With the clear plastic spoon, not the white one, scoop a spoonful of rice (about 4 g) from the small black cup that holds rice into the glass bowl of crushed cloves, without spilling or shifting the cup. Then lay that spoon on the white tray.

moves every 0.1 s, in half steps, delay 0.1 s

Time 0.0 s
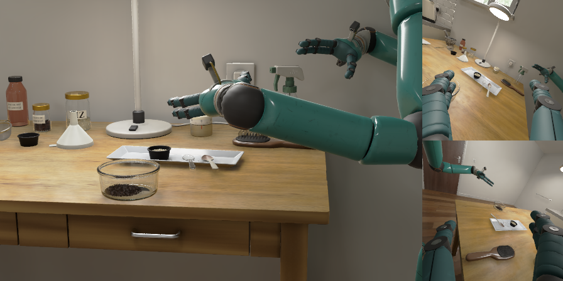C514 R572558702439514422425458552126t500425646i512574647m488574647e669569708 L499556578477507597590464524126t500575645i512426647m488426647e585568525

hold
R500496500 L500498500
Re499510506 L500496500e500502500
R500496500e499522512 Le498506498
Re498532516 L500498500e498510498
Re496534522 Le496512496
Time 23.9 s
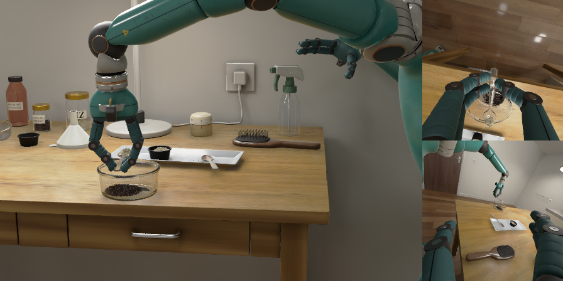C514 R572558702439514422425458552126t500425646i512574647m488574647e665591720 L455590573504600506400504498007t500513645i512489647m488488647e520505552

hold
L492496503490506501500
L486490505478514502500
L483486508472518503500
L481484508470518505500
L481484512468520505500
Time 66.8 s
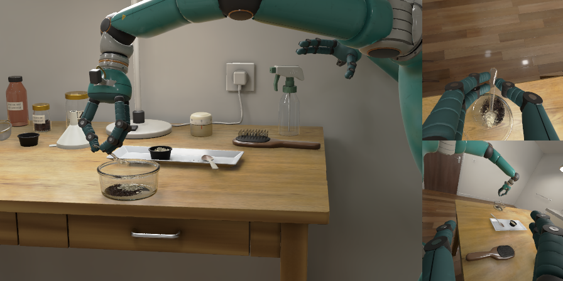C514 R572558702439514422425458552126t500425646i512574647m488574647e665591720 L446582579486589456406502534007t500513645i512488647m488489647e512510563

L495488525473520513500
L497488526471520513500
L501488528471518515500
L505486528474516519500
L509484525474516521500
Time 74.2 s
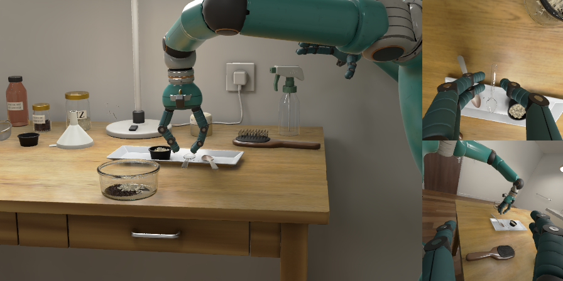C514 R572558702439514422425458552126t500425646i512574647m488574647e665591720 L484598639504600499400504507026t500522646i512479647m488479647e507518573

Le499522492
Le499522492
Re500500502 Le499524494
Re500496502 L500500500e499526494
Le500532496
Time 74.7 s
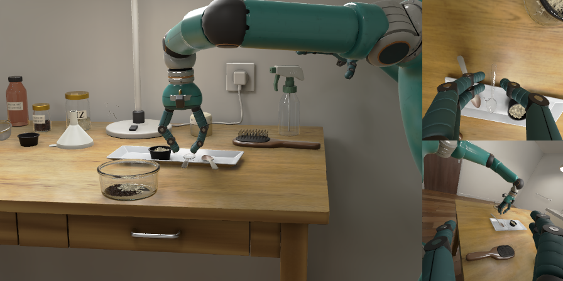C514 R572558702438514422425458552126t500425646i512574647m488574647e665591720 L484598639504600499400504507026t500522646i512479647m488479647e507524571

Le501532494
Le501534494
L500500500e502538496
Le502544498
L500496500500500500500e504540498
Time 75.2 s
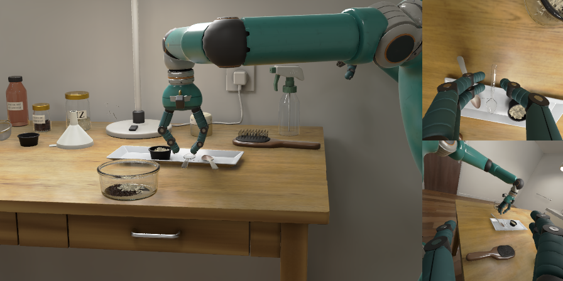C514 R572559702439514422425458552126t500425646i512574647m488574647e665591720 L484599639504600499400504507026t500522646i512479647m488479647e507534570

L504494498502500504500t500507500i500493500m500493500e505534493
L506476497506500516500t500516500i500485500m500485500e509502475
L510464495509500525500t500521500i500479500m500479500e512468461
L512462495511500529500e515450454
L512468495513500531500e518440458
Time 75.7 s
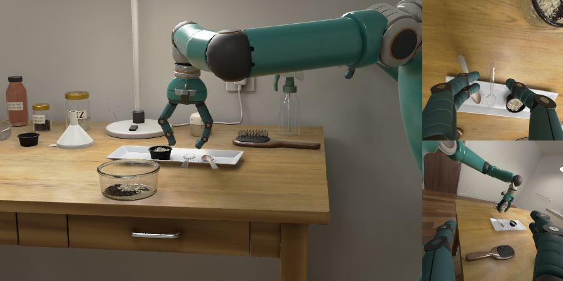C514 R572559702439514422425458552126t500425646i512574647m488574647e665591720 L485594638493600503401493507052t500535646i512466647m488467647e509536564

L510470495513500531500e522434462
L514474495513500531500e523450465
L516474496513500531500e521484466
L514476495511500531500
L511472493511500531500
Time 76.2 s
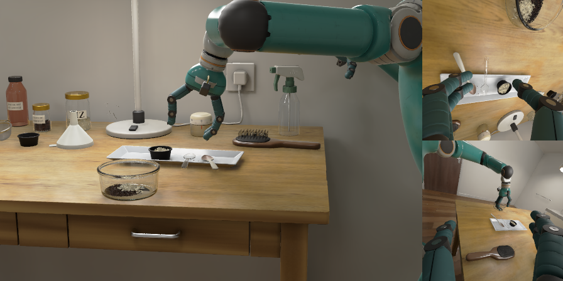C514 R572559702439514422425458552126t500425646i512574647m488574647e665591720 L488586637464592516407463505070t500544646i512457647m488457647e514524554

L511472493513500531500
L512474495513500531500
L510476495511500531500
L510478495511498527500
L508484497508498519500
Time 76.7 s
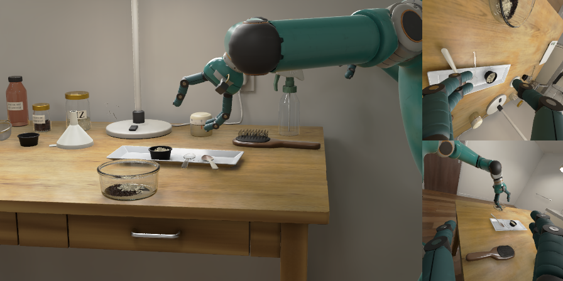C514 R572558702439514422425458552126t500425646i512574647m488574647e665591720 L490578636439575527422437499070t500544646i512457647m488457647e518533546

L504494500503500510500
L500500500
hold
hold
hold
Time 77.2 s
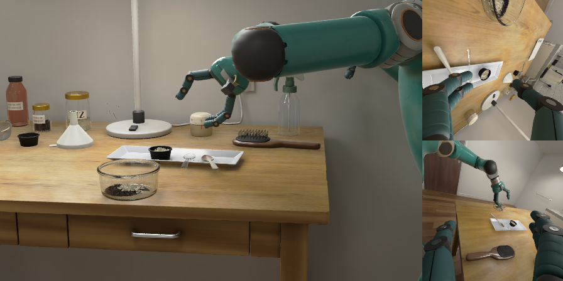C514 R572558702439514422425458552126t500425646i512574647m488574647e665591720 L491576636433568529428431496070t500544646i512457647m488457647e519535544

hold
hold
hold
hold
hold
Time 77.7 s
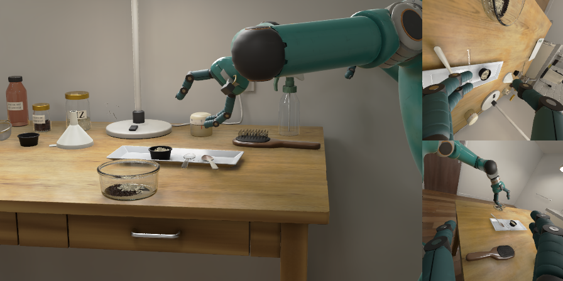C514 R572558702439514422425458552126t500425646i512574647m488574647e665591720 L491576636433568529428431496070t500544646i512457647m488457647e519535545

done
